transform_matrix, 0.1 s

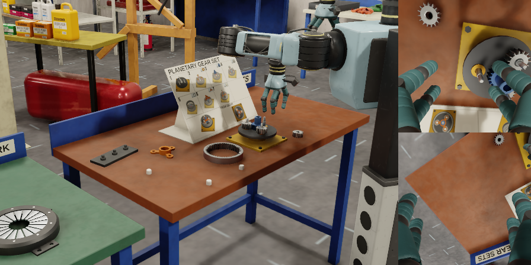R 564 -79 363, 0 0 -100, 0 100 0, 112, tips 19 -66 131, 19 66 131, -19 66 131, -19 -66 131. L 467 158 123, 0 1 -100, -61 79 1, 65, tips 19 41 131, 19 -40 131, -19 -41 131, -19 41 131. Base. Camera -1178 924 723, 89 -25 -37, -27 -96 1
right matrix: -1.000 0.001 -0.002 0.564 0.001 1.000 -0.003 -0.079 0.002 -0.003 -1.000 0.363; gripper: 0.112; thumb: 0.019 -0.066 0.131; index: 0.019 0.066 0.131; middle: -0.019 0.066 0.131; ring: -0.019 -0.066 0.131
left matrix: -0.792 -0.611 -0.004 0.467 -0.611 0.792 0.008 0.158 -0.002 0.009 -1.000 0.123; gripper: 0.065; thumb: 0.019 0.041 0.131; index: 0.019 -0.040 0.131; middle: -0.019 -0.041 0.131; ring: -0.019 0.041 0.131
base: 0.000 0.000 0.000

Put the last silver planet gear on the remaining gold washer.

right matrix: -1.000 0.001 -0.001 0.564 0.001 1.000 -0.001 -0.079 0.001 -0.001 -1.000 0.363
left matrix: -0.936 -0.353 0.002 0.466 -0.353 0.936 -0.003 0.106 -0.001 -0.004 -1.000 0.108; gripper: 0.066; index: 0.019 -0.041 0.131
